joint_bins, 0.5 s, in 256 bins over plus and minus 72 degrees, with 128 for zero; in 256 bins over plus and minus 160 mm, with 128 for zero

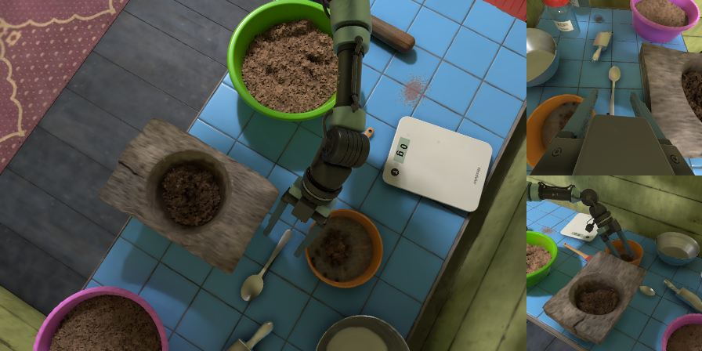R joints 94 -37 -95 88 -60 -55 36, 548 126 125, 59 -31 -74, -47 -88 0, 60. Torso joints 422. Camera 606 97 971, -21 -3 -98, -11 99 -1

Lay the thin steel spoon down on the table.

done
